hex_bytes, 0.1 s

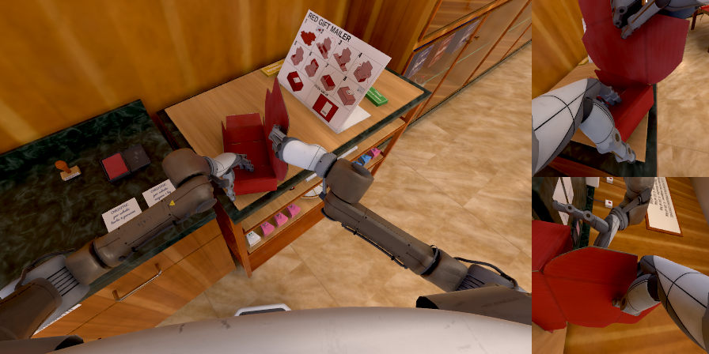R 40 505 471, -29 29 91, -89 -43 -15, 0, tips 17 43 134, 25 53 134, 4 60 136, -11 66 131. L -74 632 404, 29 96 -6, -35 5 -93, 98, tips 9 6 133, 25 -106 135, 6 -110 135, -12 -109 131. Base. Head -6 56. Camera 713, 0 83 56, 100 0 0

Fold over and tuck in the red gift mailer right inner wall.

7FE7FB7FC800800800FF580080080080080080080080080080080080080D8027FC800800800100800800800800800800800800800800800800800800800800800
